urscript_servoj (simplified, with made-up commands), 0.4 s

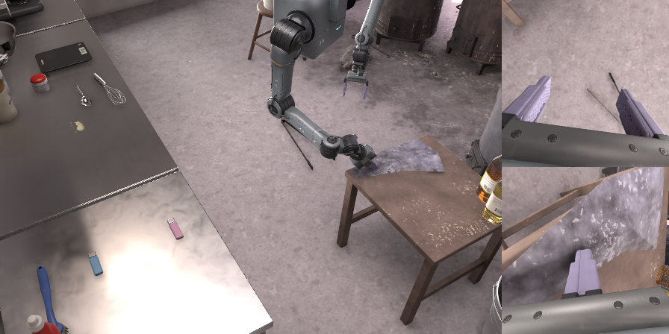R joints -11 -4 9 95 -54 -47 80, 418 -112 551, 40 51 -76, 47 59 65, 0. L joints 14 80 -105 110 11 -6 -161, 85 340 513, 15 -40 -90, -94 -34 0, 94. Torso joints 273. Base. Camera 882 -1543 1990, -44 55 -71, 80 60 -3
right: servoj([-0.1965, -0.0650, 0.1645, 1.6552, -0.9443, -0.8214, 1.3945])
right: rq_move(255)
left: servoj([0.2378, 1.3978, -1.8357, 1.9271, 0.1893, -0.1094, -2.8102])
left: rq_move(0)
set_torso([0.273])
set_base([0.000, 0.000, 0.0000])

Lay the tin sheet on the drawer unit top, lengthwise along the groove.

right: servoj([-0.1658, 0.0130, 0.2706, 1.6187, -1.0893, -0.7723, 1.4643])
left: servoj([0.2368, 1.3978, -1.8364, 1.9292, 0.1904, -0.1111, -2.8110])
